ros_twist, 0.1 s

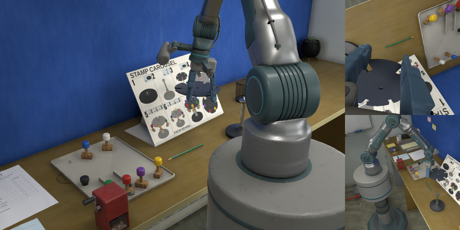R 537 -152 217, 5 19 -98, 52 84 19, 70. Base. Camera -465 636 755, 74 -52 -43, -58 -81 -1

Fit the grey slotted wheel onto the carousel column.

twist: {linear: {x: -0.016, y: -0.232, z: 0.051}, angular: {x: -0.04, y: -0.01, z: -0.39}}
gripper: {position: 0.060}
cmd_vel: {linear: {x: 0.000, y: 0.000}, angular: {z: 0.00}}
